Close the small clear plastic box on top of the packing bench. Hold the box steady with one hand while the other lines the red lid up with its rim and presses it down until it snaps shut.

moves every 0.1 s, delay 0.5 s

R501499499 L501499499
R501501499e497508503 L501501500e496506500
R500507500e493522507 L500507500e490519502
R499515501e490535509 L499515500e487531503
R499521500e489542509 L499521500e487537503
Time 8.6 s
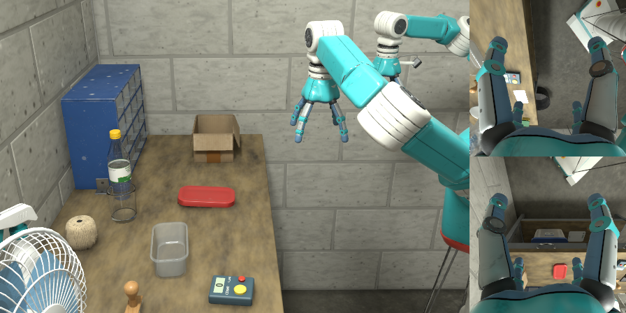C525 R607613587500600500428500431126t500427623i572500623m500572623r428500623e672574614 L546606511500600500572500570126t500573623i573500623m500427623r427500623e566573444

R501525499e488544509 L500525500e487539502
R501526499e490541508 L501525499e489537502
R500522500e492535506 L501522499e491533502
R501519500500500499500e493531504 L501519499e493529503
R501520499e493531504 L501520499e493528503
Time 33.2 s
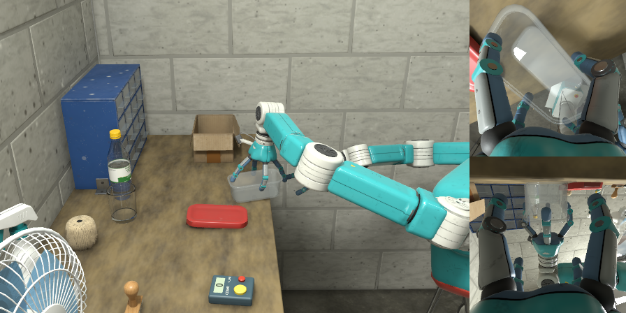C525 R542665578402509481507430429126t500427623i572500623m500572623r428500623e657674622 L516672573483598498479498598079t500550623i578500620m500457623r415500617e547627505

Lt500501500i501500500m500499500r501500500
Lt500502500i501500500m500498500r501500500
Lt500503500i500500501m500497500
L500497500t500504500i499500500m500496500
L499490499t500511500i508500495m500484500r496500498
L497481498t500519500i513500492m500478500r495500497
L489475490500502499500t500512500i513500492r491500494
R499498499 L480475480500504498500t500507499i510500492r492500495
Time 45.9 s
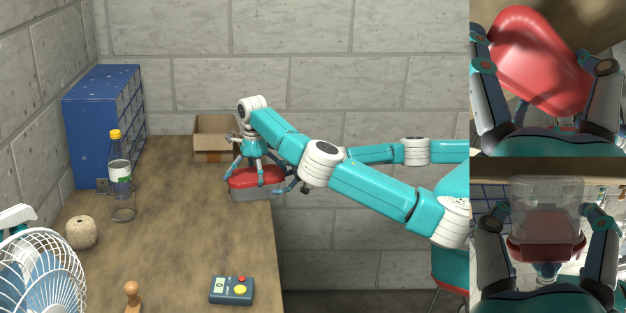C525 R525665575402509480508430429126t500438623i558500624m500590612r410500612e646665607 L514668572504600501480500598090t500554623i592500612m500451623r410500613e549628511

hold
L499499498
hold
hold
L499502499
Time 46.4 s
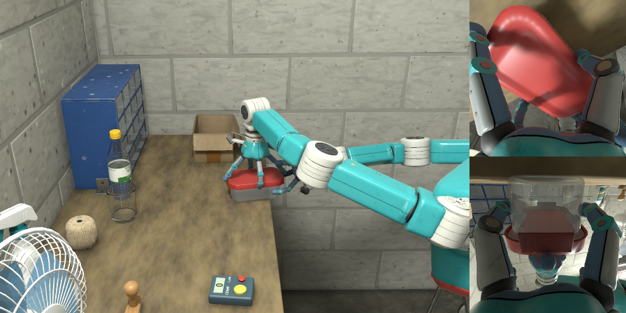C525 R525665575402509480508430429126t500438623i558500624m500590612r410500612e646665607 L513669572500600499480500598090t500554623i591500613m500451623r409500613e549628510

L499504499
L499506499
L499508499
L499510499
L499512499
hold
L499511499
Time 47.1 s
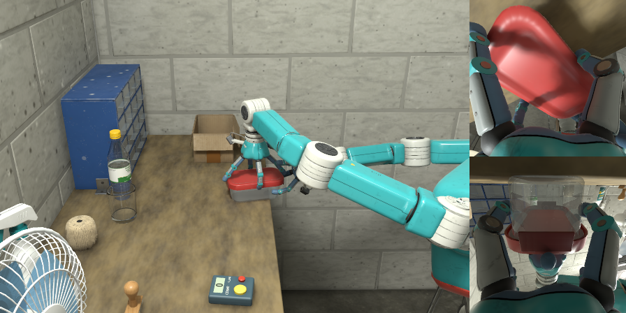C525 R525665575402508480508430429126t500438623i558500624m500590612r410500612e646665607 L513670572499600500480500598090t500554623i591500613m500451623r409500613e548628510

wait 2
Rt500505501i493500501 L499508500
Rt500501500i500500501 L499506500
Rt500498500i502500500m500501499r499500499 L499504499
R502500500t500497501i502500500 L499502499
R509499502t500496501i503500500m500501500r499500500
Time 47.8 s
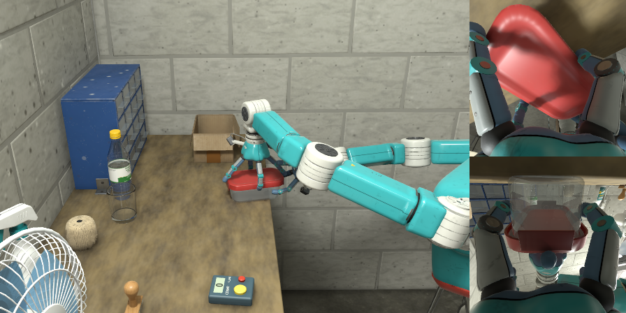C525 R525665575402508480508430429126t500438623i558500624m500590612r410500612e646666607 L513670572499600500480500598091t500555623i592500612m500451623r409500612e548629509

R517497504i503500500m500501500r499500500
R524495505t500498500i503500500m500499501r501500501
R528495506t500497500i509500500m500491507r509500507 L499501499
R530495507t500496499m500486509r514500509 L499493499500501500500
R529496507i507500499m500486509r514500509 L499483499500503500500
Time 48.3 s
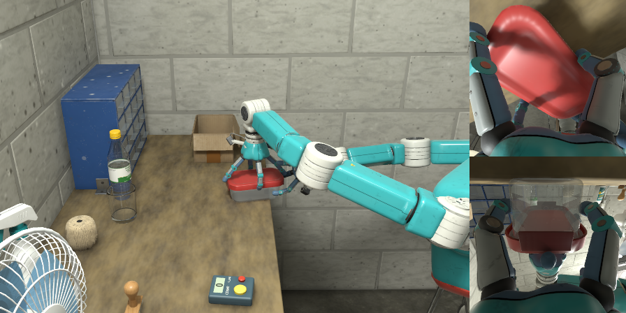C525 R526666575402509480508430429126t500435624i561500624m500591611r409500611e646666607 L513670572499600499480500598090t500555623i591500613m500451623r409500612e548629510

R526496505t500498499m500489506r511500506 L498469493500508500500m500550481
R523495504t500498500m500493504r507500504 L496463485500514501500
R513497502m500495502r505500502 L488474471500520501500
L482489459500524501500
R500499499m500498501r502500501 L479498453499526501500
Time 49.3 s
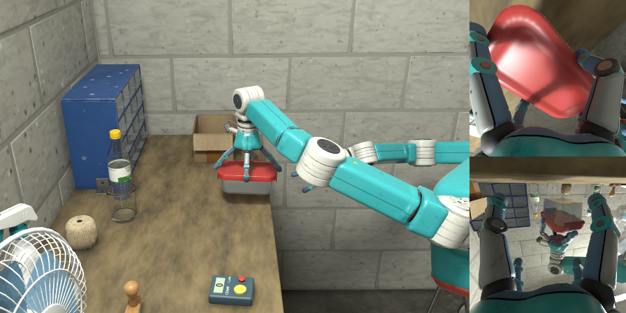C525 R547663579402509480508430429126t500427623i573500623m500573623r427500623e660675625 L506657558498600499514501599090t500555623i591500613m500451623r409500613e548623504

L480498453498527501500e500502475
L479500452498527501500
L479499453499526501500
L479499454499526501500
L479503458498525502500
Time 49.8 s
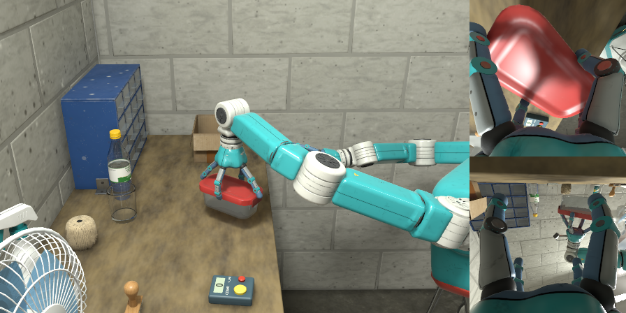C525 R547663579402509480508430429126t500427623i573500623m500573623r427500623e660675625 L492658531495600498564505577090t500555623i591500613m500451623r409500613e544624482

L478507462498523503500
L478510469498520503500
L479512475499516504500
L482513482499513504500
L485511485499509503500
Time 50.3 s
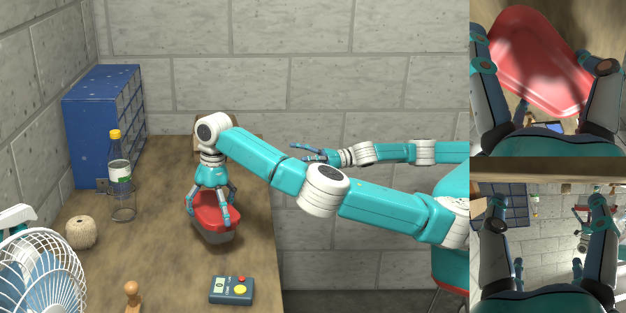C525 R547663579402509480508430429126t500427623i573500623m500573623r427500623e660675625 L479659507492600498592508538090t500555623i591500613m500451623r409500613e544626472

L490510491499505502500
L494509495500502501500
L497504497
L499500499
hold
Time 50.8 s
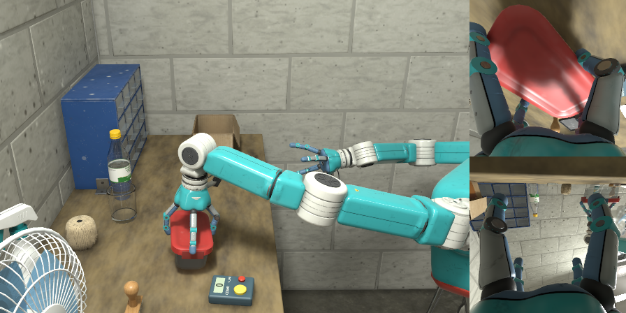C525 R547663579402509480508430429126t500427623i573500623m500573623r427500623e660675625 L469665495486599499598514512090t500555623i591500613m500451623r409500613e543629471

hold
Lt500473497i496500503m500539489r504500503
Lt500491500i499500501m500514499r501500501
L500498500t500501500i499500500m500499500r501500500
Lt500502500i499500500m500498500r501500500
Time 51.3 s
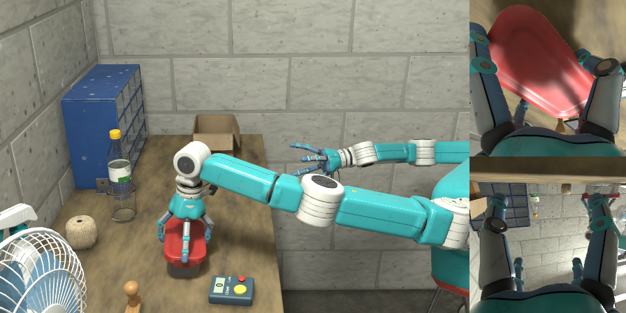C525 R547663579402509480508430429126t500427623i573500623m500573623r427500623e660675625 L466669493485599499598515509090t500555623i591500613m500451623r409500613e542631474

Lt500503500m500497500
Lt500503500i499500501m500497500r501500501
Lt500509500i502500499m500487500
L501498499t500515500i504500497m500480500r498500499
L502492499t500512500i504500497r496500497
L505485499t500506500r496500497
L510477499i502500498r497500497
L516472498r498500498
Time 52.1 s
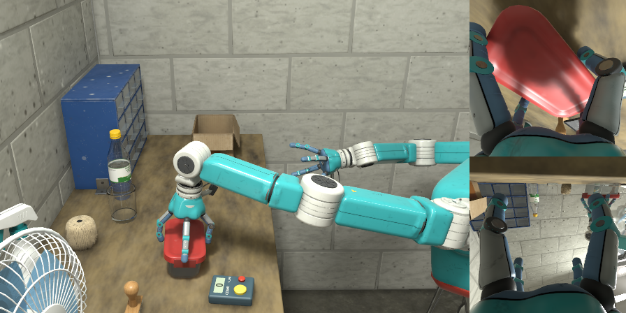C525 R547663579402509480508430429126t500427623i573500623m500573623r427500623e660675625 L466668493485599499598515509099t500559622i591500612m500447623r409500612e542631474

L520470497500501500500
L522472497
L520477498
L516482498
L509489499
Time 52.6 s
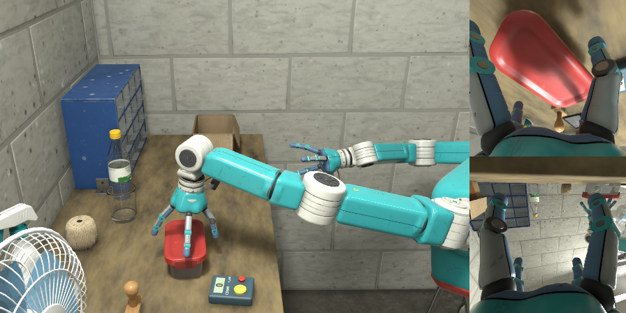C525 R547663579402509480508430429126t500427623i573500623m500573623r427500623e660675625 L468662493485599499598515509126t500573623i595500609m500427623r405500609e543627470

hold
hold
hold
L501499499
hold
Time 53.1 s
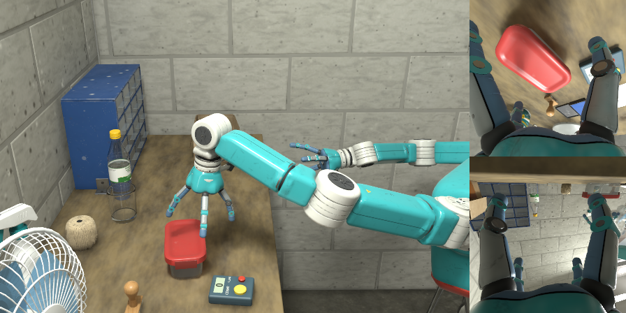C525 R547663579402509480508430429126t500427623i573500623m500573623r427500623e660675625 L478651492485599499598515508126t500573623i596500608m500427623r404500609e546623462

hold
hold
hold
hold
hold
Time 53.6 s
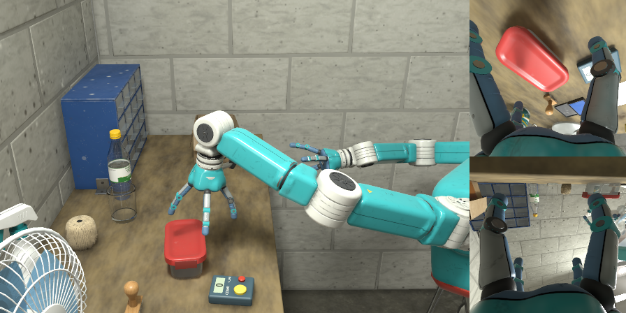C525 R547663579402509480508430429126t500427623i573500623m500573623r427500623e660675625 L478650492485599499599515508126t500573623i596500608m500427623r404500609e546623461

hold
hold
hold
hold
hold
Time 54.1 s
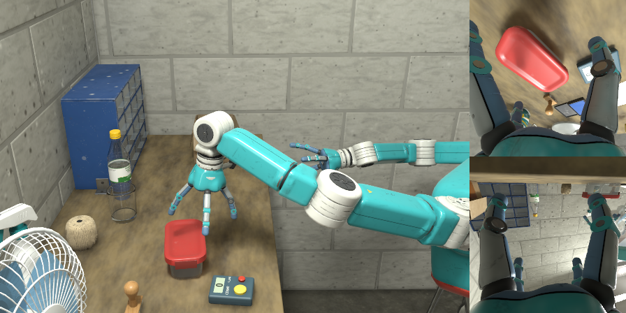C525 R547663579402509480508430429126t500427623i573500623m500573623r427500623e660675625 L478650492485599499599515508126t500573623i596500608m500427623r404500609e546623461

done
